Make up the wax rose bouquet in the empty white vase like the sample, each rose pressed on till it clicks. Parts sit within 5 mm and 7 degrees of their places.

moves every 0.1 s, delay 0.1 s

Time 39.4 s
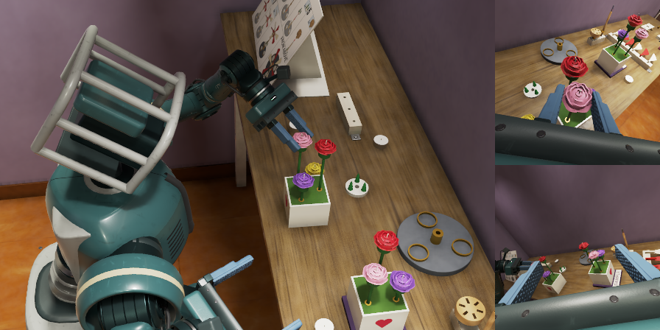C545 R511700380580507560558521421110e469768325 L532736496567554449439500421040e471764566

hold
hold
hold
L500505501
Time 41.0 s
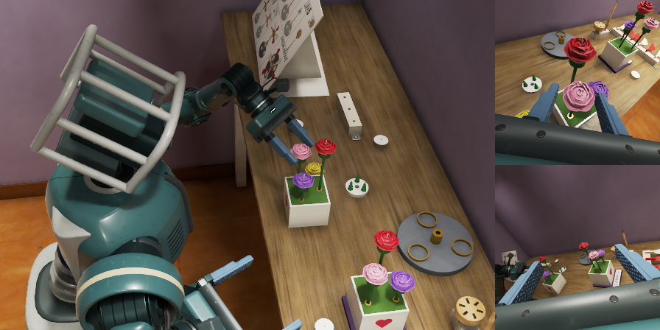C545 R511700380580507560558521421110e469768325 L532743497567554449439500421062e465769566

hold
hold
L493491506
L484481512
L473476520
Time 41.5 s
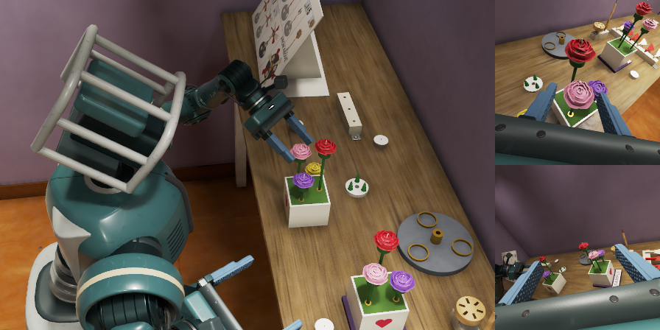C545 R511700380580507560558521421110e469768325 L529739499567554449439501420062e464767568

L468476524
L472482521
L480488515
L489494508
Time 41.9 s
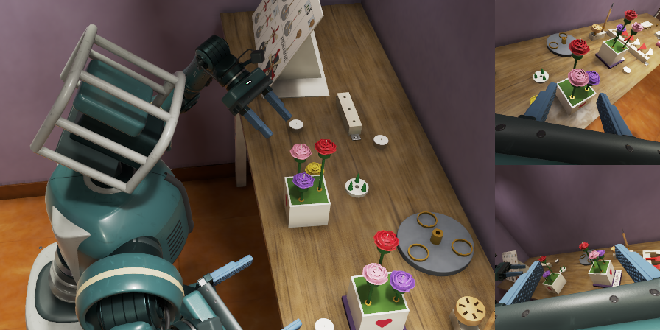C545 R511700380580507560558521421110e469768325 L517731508567554449439501420062e456763573

hold
hold
hold
hold
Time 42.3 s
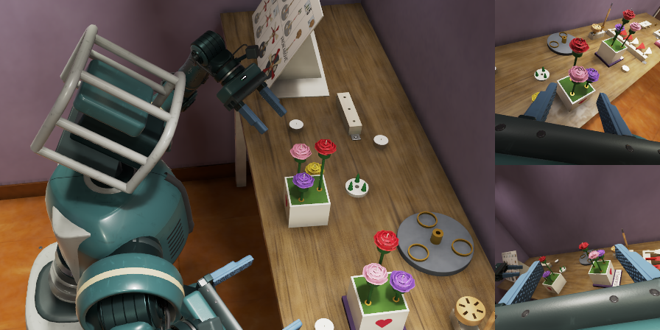C545 R511700380580507560558521421110e469768325 L516731508567554449439500421062e455763573

hold
hold
hold
hold
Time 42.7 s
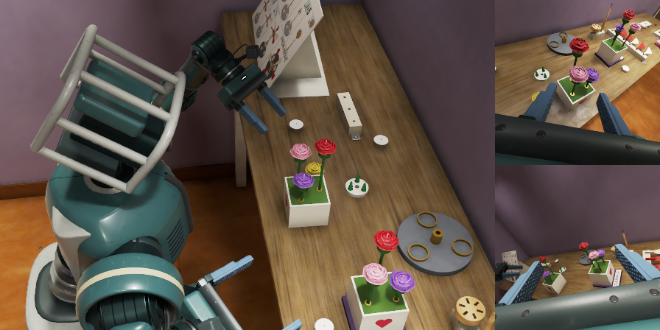C545 R511700380580507560558521421110e469768325 L516731508567554449439500421062e455763573

hold
hold
hold
hold
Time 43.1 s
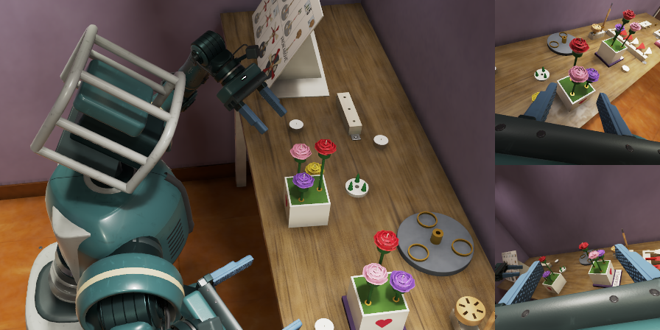C545 R511700380580507560558521421110e469768325 L516731508567554449439500421062e455763573

done
